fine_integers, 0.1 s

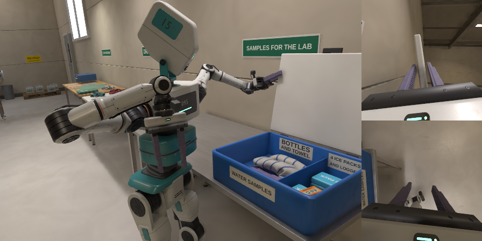R 309 -313 312, 18 -11 -98, -54 -84 0, 69. L 387 630 489, 86 -28 41, -38 -91 18, 38. Base. Camera 799 -906 687, -58 77 -28, 81 58 -7
30884,-31284,31223,29467,-8549,3139,6941,38717,62962,48933,14988,-919,22572,3800,0,0,0

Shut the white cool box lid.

30868,-31264,31235,29467,-8550,3139,6941,38431,62406,49034,15014,-1176,22683,3518,-9,1,1
